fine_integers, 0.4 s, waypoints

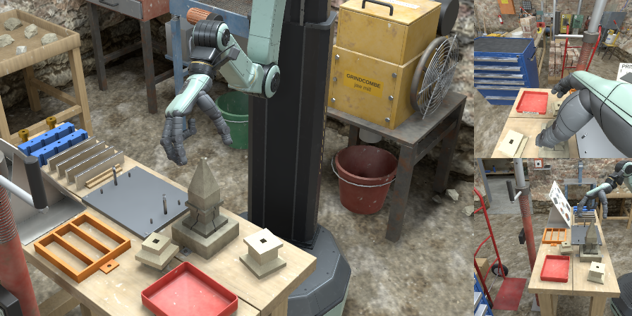R 593 -5 276, 27 45 -85, 80 -59 -6, 102, tips 20 -4 148, 31 116 150, 9 117 150, -14 48 80. Camera 1648 457 1023, -78 -28 -56, -34 94 0
59298,-507,27629,-24793,-12202,-6621,10158,1981,-419,14844,3052,11617,15022,879,11682,14984,-1367,4846,7975

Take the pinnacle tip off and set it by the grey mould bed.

56987,-5945,24613,-22281,-13944,-7975,10166,1974,-475,14855,3119,11672,15045,836,11715,14983,-1369,4844,7908
